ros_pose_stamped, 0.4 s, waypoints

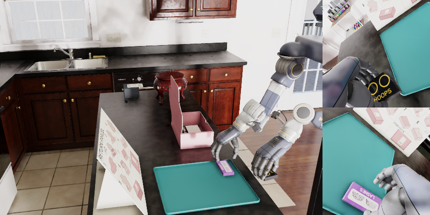R 508 -42 66, 0 0 -100, 98 -19 0, 59, tips 15 10 124, 21 84 126, 4 83 126, -12 84 122, -28 86 109. L 498 200 142, 0 0 -100, -100 0 0, 50, tips 15 -13 125, 21 -78 125, 4 -78 125, -12 -78 121, -28 -90 109. Base. Camera 1128 934 750, -30 -88 -37, -94 33 -2
right_pose: {position: {x: 0.5082, y: -0.0422, z: 0.0661}, orientation: {x: -0.771, y: -0.637, z: 0.001, w: 0.002}}
right_gripper: {position: 0.0587}
right_thumb: {thumb_x: 0.0148, thumb_y: 0.0099, thumb_z: 0.1242}
right_index: {index_x: 0.0209, index_y: 0.0836, index_z: 0.1258}
right_middle: {middle_x: 0.0036, middle_y: 0.0834, middle_z: 0.1255}
right_ring: {ring_x: -0.0123, ring_y: 0.0842, ring_z: 0.1218}
right_little: {little_x: -0.0276, little_y: 0.0864, little_z: 0.1094}
left_pose: {position: {x: 0.4980, y: 0.2000, z: 0.1425}, orientation: {x: -0.707, y: 0.708, z: 0.001, w: 0.000}}
left_gripper: {position: 0.0502}
left_thumb: {thumb_x: 0.0150, thumb_y: -0.0131, thumb_z: 0.1246}
left_index: {index_x: 0.0209, index_y: -0.0782, index_z: 0.1253}
left_middle: {middle_x: 0.0040, middle_y: -0.0784, middle_z: 0.1248}
left_ring: {ring_x: -0.0120, ring_y: -0.0778, ring_z: 0.1213}
left_little: {little_x: -0.0278, little_y: -0.0901, little_z: 0.1090}
base: {forward: 0.0000, left: 0.0000, turn_left: 0.000}

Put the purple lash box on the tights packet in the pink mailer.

right_pose: {position: {x: 0.5088, y: -0.0421, z: 0.0262}, orientation: {x: -0.769, y: -0.639, z: 0.000, w: 0.002}}
right_gripper: {position: 0.0584}
right_thumb: {thumb_x: 0.0149, thumb_y: 0.0099, thumb_z: 0.1242}
right_index: {index_x: 0.0209, index_y: 0.0838, index_z: 0.1258}
right_middle: {middle_x: 0.0036, middle_y: 0.0835, middle_z: 0.1255}
right_ring: {ring_x: -0.0120, ring_y: 0.0848, ring_z: 0.1214}
right_little: {little_x: -0.0275, little_y: 0.0867, little_z: 0.1088}
left_pose: {position: {x: 0.4981, y: 0.2002, z: 0.1425}, orientation: {x: -0.706, y: 0.708, z: -0.001, w: 0.001}}
left_gripper: {position: 0.0356}
left_thumb: {thumb_x: 0.0149, thumb_y: -0.0249, thumb_z: 0.1235}
left_index: {index_x: 0.0209, index_y: -0.0715, index_z: 0.1245}
left_middle: {middle_x: 0.0041, middle_y: -0.0756, middle_z: 0.1251}
left_ring: {ring_x: -0.0122, ring_y: -0.0760, ring_z: 0.1213}
base: {forward: 0.0000, left: -0.0005, turn_left: 0.000}
